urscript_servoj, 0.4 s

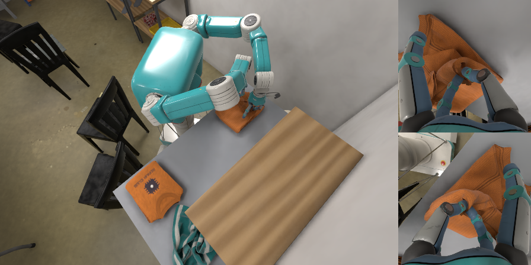R joints 126 24 -100 99 121 -65 121, 359 30 89, -1 -3 -100, 84 -54 1, 0, tips 0 -1 122, 76 0 122, 0 11 121, -76 0 122. L joints 108 20 -84 75 -74 82 42, 465 -40 89, 0 -2 -100, 84 -54 1, 1, tips 0 3 123, 75 0 122, 0 -11 122, -76 0 122. Torso joints 323. Base. Camera 392 -617 949, -17 39 -90, 96 27 -7
servoj([2.1943, 0.4152, -1.7426, 1.7264, 2.1121, -1.1317, 2.1134]) # right
rq_move(255) # right
set_thumb([0.000, -0.001, 0.122]) # right
set_index([0.076, 0.000, 0.122]) # right
set_middle([0.000, 0.011, 0.121]) # right
set_ring([-0.076, 0.000, 0.122]) # right
servoj([1.8845, 0.3543, -1.4700, 1.3055, -1.2896, 1.4311, 0.7399]) # left
rq_move(254) # left
set_thumb([0.000, 0.003, 0.123]) # left
set_index([0.075, 0.000, 0.122]) # left
set_middle([0.000, -0.011, 0.122]) # left
set_ring([-0.076, 0.000, 0.122]) # left
set_torso([0.323])
set_base([0.000, 0.000, 0.0000])

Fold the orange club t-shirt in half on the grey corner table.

servoj([2.1403, 0.3358, -1.7812, 1.6608, 2.0516, -1.0667, 2.1228]) # right
rq_move(254) # right
set_thumb([0.000, 0.026, 0.098]) # right
set_middle([0.000, -0.024, 0.090]) # right
set_ring([-0.076, 0.000, 0.121]) # right
servoj([1.8257, 0.3713, -1.5165, 1.3270, -1.3435, 1.3807, 0.7259]) # left
rq_move(255) # left
set_thumb([0.000, -0.025, 0.098]) # left
set_middle([0.000, 0.025, 0.088]) # left
set_ring([-0.075, 0.000, 0.122]) # left
